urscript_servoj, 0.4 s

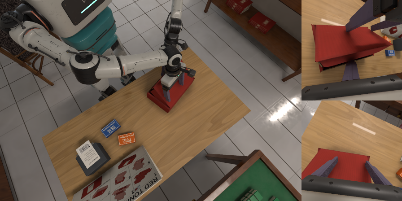R joints 92 0 -105 58 -93 71 63, 598 8 902, 23 -1 -97, -6 -100 0, 110. L joints 95 41 -118 103 -84 35 51, 483 77 870, 16 -48 -86, -13 -88 46, 0. Torso joints 387. Base. Camera 669 -307 1600, -20 27 -94, 82 58 -1
servoj([1.5977, 0.0053, -1.8411, 1.0172, -1.6190, 1.2430, 1.1061]) # right
rq_move(35) # right
servoj([1.6578, 0.7090, -2.0671, 1.7984, -1.4606, 0.6127, 0.8981]) # left
rq_move(255) # left
set_torso([0.387])
set_base([0.000, 0.000, 0.0000])

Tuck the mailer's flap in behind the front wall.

servoj([1.6039, -0.0156, -1.7656, 0.9323, -1.4605, 1.4088, 0.9908]) # right
servoj([1.6577, 0.7101, -2.0664, 1.7975, -1.4597, 0.6125, 0.8963]) # left
set_base([0.000, 0.000, -0.0001])
